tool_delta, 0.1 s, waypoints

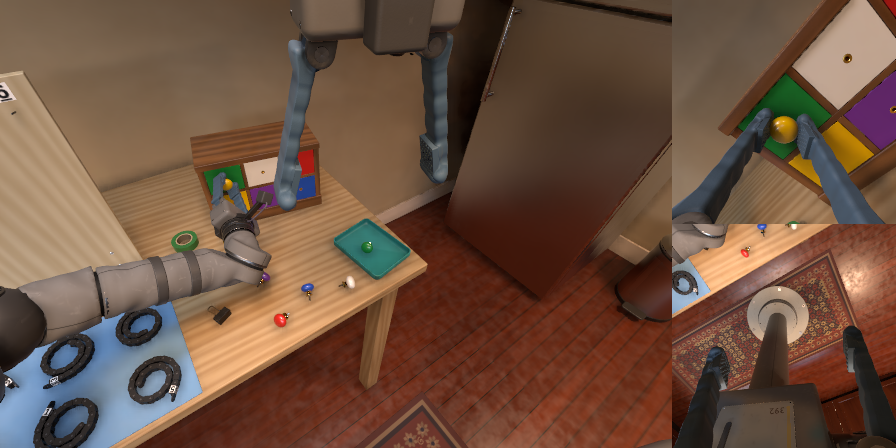R 24 175 238, 0 100 0, 96 0 27, 124. L -260 480 624, -36 0 93, 50 84 19, 24. Camera 1430, 0 70 71, 100 0 0

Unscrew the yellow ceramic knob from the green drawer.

R500500500 L501500500499500386495
